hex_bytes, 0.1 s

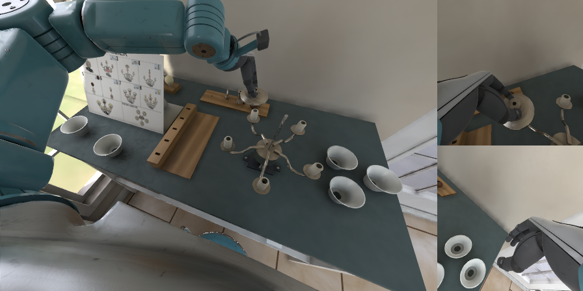R 527 199 197, 0 100 0, 35 0 94, 38, tips 15 20 124, 21 73 125, 4 73 125. L 104 257 375, 46 88 -10, -24 1 -97, 12, tips 15 -27 124, 15 -63 126, 6 -45 62. Base. Head 20 56. Camera 506, 0 83 56, 100 0 0

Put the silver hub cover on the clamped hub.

8048017FD8008008009928008008008008008008008008009068D57D67BA808874FFF800800800800800800800800800800800800800800
